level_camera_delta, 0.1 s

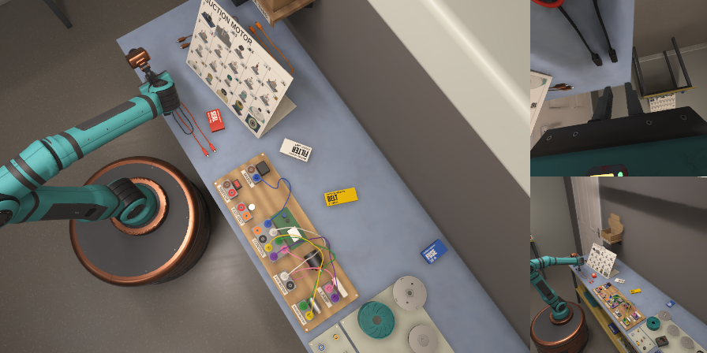R -421 1193 649, -43 64 64, -83 -1 -56, 23. Base. Camera 1268, -1 97 23, 100 1 0

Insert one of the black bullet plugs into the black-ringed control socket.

R499505501501501500500 B500500500
